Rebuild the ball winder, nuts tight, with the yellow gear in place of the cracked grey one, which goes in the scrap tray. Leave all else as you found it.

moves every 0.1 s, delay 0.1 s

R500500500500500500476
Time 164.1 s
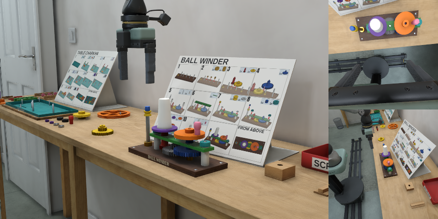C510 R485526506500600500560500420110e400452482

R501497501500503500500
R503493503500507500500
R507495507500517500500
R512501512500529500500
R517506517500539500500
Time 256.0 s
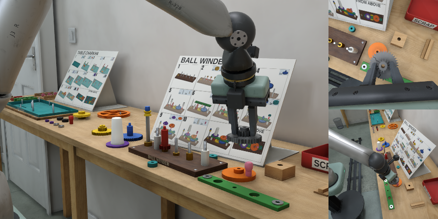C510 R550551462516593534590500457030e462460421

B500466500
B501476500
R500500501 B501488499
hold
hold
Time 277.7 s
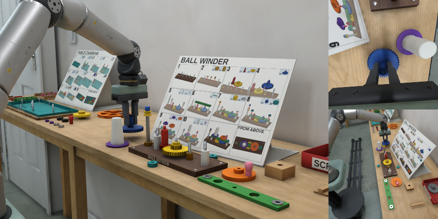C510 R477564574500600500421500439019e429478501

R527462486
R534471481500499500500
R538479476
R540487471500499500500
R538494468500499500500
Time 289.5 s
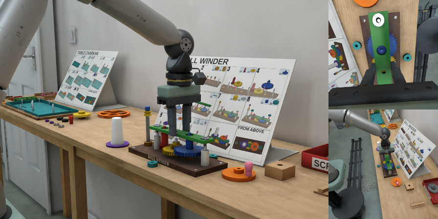C510 R513562511500600501421500439035e441464473

R500507500
R500507500
R500508500
R500508500
hold
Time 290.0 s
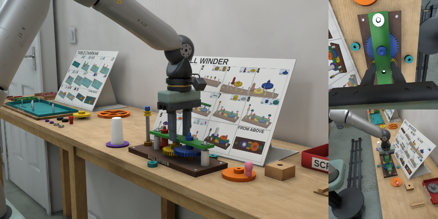C510 R513566511500600501421500439035e442465474

hold
hold
R500500500500500500512
hold
hold
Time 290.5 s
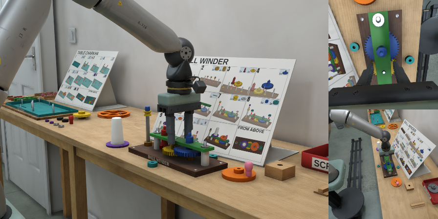C510 R513567511500600501421500439047e442465474

hold
R499494499500499500500
R498484499500497500500
R496480498500490500500
R493483496500480500500
R489491493500470500489
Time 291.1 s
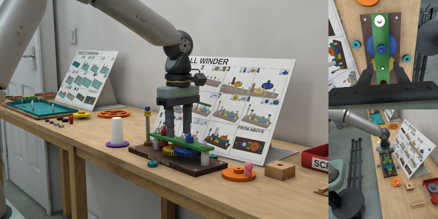C510 R511560510500600501429500430047e439462470

R486499492500461500500
R484505491500455500500
R483507491500454500500
R483509491500454500500
R483511490500453500500
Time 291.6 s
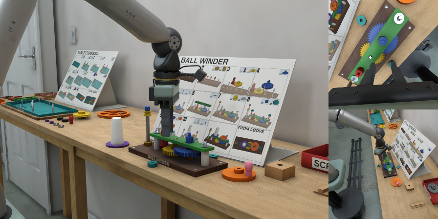C510 R503561506500600501500501400036e436458463

R484514490500455500500
R485519492500459500500
R489521494500469500500
R493521496500481500500
R497517498499491500500
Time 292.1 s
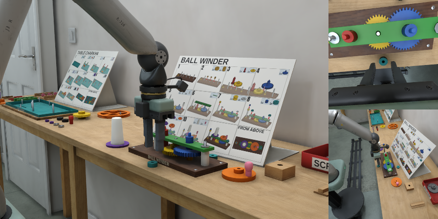C510 R495571502500600501566501425036e437458460

R499508499499497500500
hold
hold
hold
R500504501
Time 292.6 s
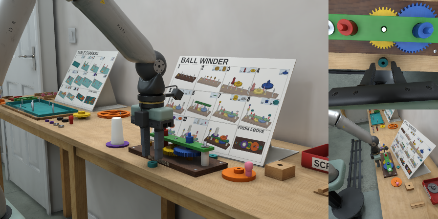C510 R495574501500600500570500429036e438458461

R500509501
R500512500
R500512500
R500509500
R500504500
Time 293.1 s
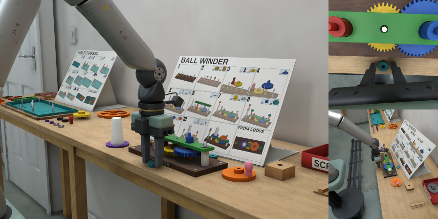C510 R495580501500600500570500429036e441460463

hold
R500500500501500500464
hold
R500500500500500500500
R500500500
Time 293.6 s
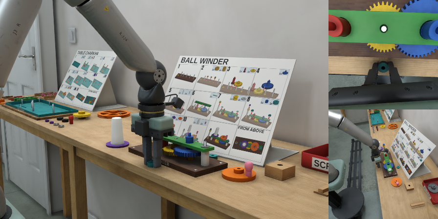C510 R495580501500600501570501429024e441460463

hold
hold
R500489500500499500500
R500477501500497500500
R501467505500489500500
R501462510500479500500
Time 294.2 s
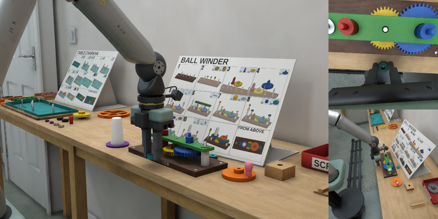C510 R495568503500600500579500438024e437457459

R501465513500470500500
R502473517500462500500
R502481519499458500500
R501488519499457500500
R502493519500456500500
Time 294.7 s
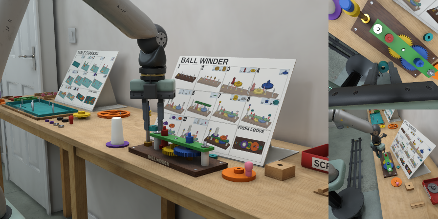C510 R496557512500600500600500501024e436457458

R502496519500456500500
R501497520500456500500
R502498520501456500500
R502499520501456500500
R502500519500457500500e510507508
